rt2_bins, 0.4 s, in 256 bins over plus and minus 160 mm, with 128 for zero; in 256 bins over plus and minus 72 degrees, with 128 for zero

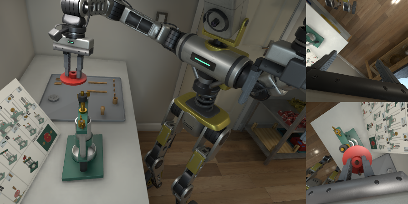R 542 -210 374, 13 11 -99, 67 -74 0, 27. L 415 342 535, 0 0 -100, 0 100 0, 110. Base. Camera 813 385 739, -62 -53 -57, -72 67 17

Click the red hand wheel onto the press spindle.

0 128 166 123 129 128 154 254 128 128 128 128 128 128 0 128 128 128
